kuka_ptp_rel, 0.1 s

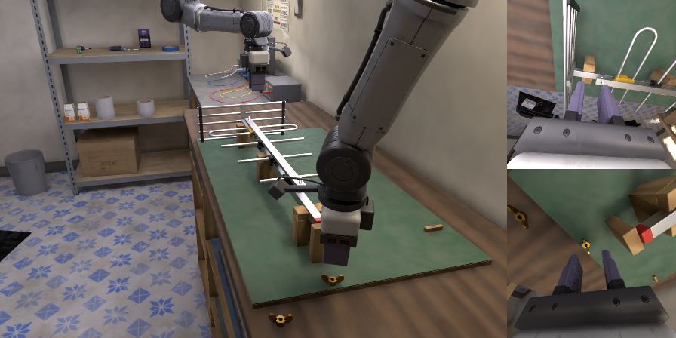R joints 3 76 -103 95 -55 -18 -7, -6 -489 87, 8 15 -99, 47 87 17, 34. L joints -36 37 -45 138 -4 -88 53, 55 173 207, 0 0 -100, -3 -100 0, 24. Torso joints 671. Base. Camera -277 -950 463, 25 87 -41, 96 -28 0

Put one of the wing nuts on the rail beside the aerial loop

R: PTP_REL {A1 0.10, A2 -1.49, A3 -0.02, A4 -2.09, A5 -1.05, A6 0.86, A7 -0.98}
R: GRIP(24.4)
L: PTP_REL {A1 -0.02, A2 0.07, A3 0.04, A4 0.05, A5 0.03, A6 -0.01, A7 0.01}
